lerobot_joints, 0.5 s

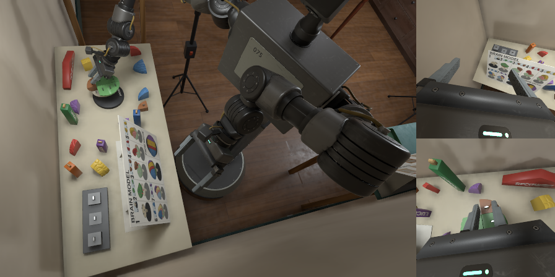R joints 57 81 -109 103 0 -34 -72, 448 -587 948, 61 -21 -76, -32 -95 0, 27. L joints 129 5 -102 127 -83 -13 5, 512 60 1331, 71 -1 -71, -32 -89 -31, 110. Torso joints 918. Base. Camera 691 130 1955, -41 -15 -90, -70 68 21
{"right_j1.pos": 56.9, "right_j2.pos": 80.5, "right_j3.pos": -109.0, "right_j4.pos": 102.8, "right_j5.pos": -0.1, "right_j6.pos": -33.9, "right_j7.pos": -72.5, "right_grip.pos": 24, "left_j1.pos": 128.8, "left_j2.pos": 4.7, "left_j3.pos": -102.2, "left_j4.pos": 126.8, "left_j5.pos": -83.3, "left_j6.pos": -12.9, "left_j7.pos": 5.4, "left_grip.pos": 100, "t1.pos": 918.4, "forward.pos": 0.0, "left.pos": 0.0, "turn_left.pos": 0.0}

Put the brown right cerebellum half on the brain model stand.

{"right_j1.pos": 56.6, "right_j2.pos": 82.1, "right_j3.pos": -108.6, "right_j4.pos": 110.2, "right_j5.pos": -1.4, "right_j6.pos": -39.7, "right_j7.pos": -71.7, "right_grip.pos": 24, "left_j1.pos": 128.9, "left_j2.pos": 4.8, "left_j3.pos": -102.2, "left_j4.pos": 127.0, "left_j5.pos": -83.3, "left_j6.pos": -12.8, "left_j7.pos": 5.5, "left_grip.pos": 100, "t1.pos": 918.4, "forward.pos": 0.0, "left.pos": 0.0, "turn_left.pos": 0.0}
